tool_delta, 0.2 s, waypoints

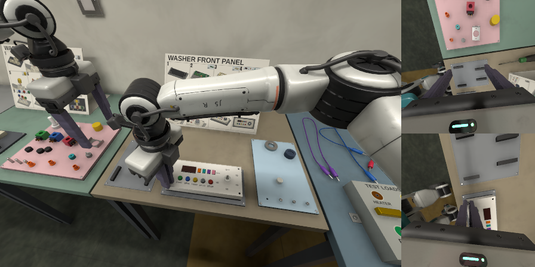R -92 401 215, 0 100 0, 45 0 89, 7. L -289 303 323, 0 100 0, 14 0 99, 101. Base. Camera 451, 0 70 71, 100 0 0

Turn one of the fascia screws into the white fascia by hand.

R500500500500500522493 L500500500 B500500500
